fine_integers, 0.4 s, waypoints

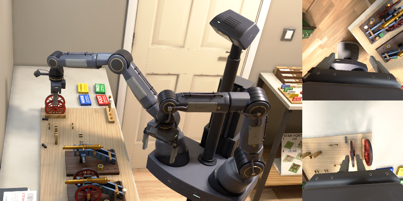R 204 -743 105, 0 0 -100, -71 -71 0, 21. L 372 -65 251, 0 0 -100, 0 -100 0, 110. Base. Camera 1512 482 1208, -76 -41 -50, -54 83 14
20370,-74264,10510,29010,-11990,-48,2073,37156,-6483,25133,-31397,0,33,11000,0,0,0

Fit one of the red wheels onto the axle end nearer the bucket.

20332,-74241,10458,29008,-11987,-40,0,37180,-6493,25123,-31406,0,18,11000,-1,-1,-1
